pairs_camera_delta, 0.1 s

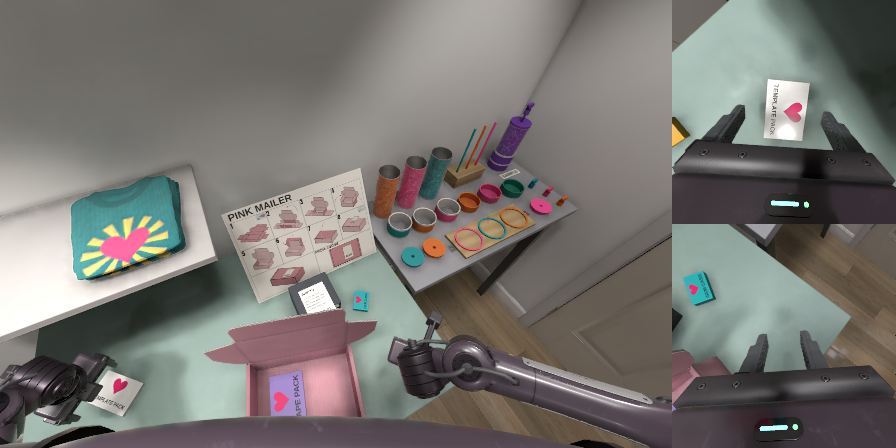R 186 301 668, 21 28 94, 92 27 -29, 42. L -563 383 658, -27 54 80, 27 -75 60, 101. Base. Camera 836, 0 -62 -78

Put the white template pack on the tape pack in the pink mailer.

R: position x=+0 y=+0 z=+0 rotation rx=+0.1 ry=+0.0 rz=+0.0 | L: position x=+3 y=+6 z=+9 | base forward=+0 left=+0 turn_left=+0.0
